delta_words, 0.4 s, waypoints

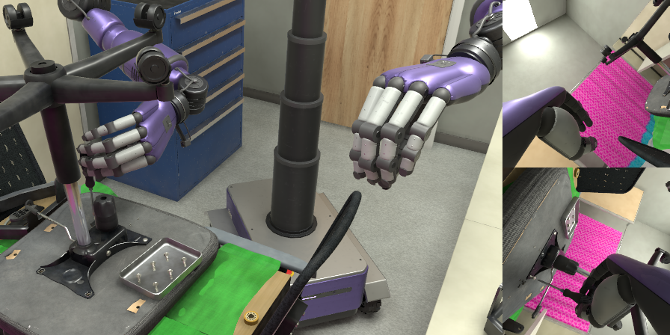R -371 690 1150, -92 22 -31, 30 -9 -95, 26, tips 27 55 217, 37 106 219, 7 109 219, -22 103 212, -48 107 191. L 226 482 796, -34 83 -43, 73 53 43, 30, tips 26 -54 218, 37 -110 219, 7 -110 219, -22 -111 213, -48 -115 191. Camera 1605, 1 52 86, 100 -2 0

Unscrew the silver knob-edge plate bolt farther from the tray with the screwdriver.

R right 2 down 4 cw 3 close 15t503528491i499480493m500496499r500497499l500501500 L near 1 tipaway 0 open 1t500500500i500500500m500500500r500500500l500499500
